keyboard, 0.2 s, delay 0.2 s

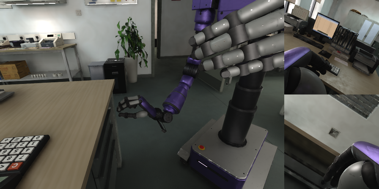R -152 502 778, -98 13 -18, -13 -99 -1, 17, tips 26 60 218, 41 103 220, 11 104 219, -17 71 116, -38 68 104. L 197 45 385, -62 49 61, 73 7 68, 168, tips 26 18 216, 37 -182 218, 7 -183 219, -22 -184 213, -49 -181 180. Camera 1141, -1 44 90, 100 3 0

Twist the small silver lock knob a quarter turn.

R> a3 r1 w1 e1 j1 x1
